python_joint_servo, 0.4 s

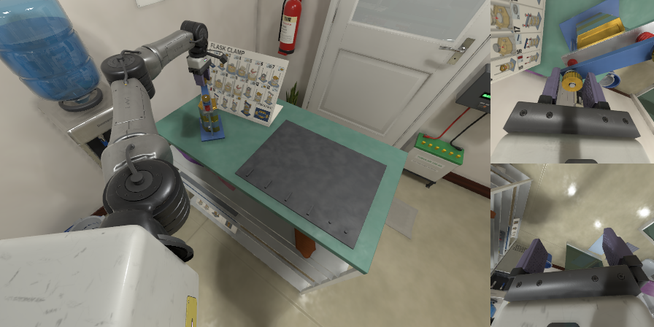R joints 100 62 -89 109 97 -98 47, 479 -336 299, 0 0 -100, 0 -100 0, 94. L joints 87 112 -88 56 -88 90 97, 86 881 223, 0 0 -100, -46 -89 0, 39. Torso joints 412. Base. Head 83 53. Camera 169 74 674, 7 60 -80, 99 -12 0
right.servo_j([1.738, 1.089, -1.548, 1.908, 1.700, -1.707, 0.829])
right.gripper.move(0.094)
left.servo_j([1.521, 1.955, -1.542, 0.978, -1.544, 1.564, 1.687])
left.gripper.move(0.039)
torso.move(0.412)
base.move(0.000, 0.000, 0.000)
head.move(1.450, 0.920)

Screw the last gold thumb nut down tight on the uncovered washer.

left.servo_j([1.534, 1.954, -1.542, 0.979, -1.559, 1.573, 2.654])
head.move(1.448, 0.920)
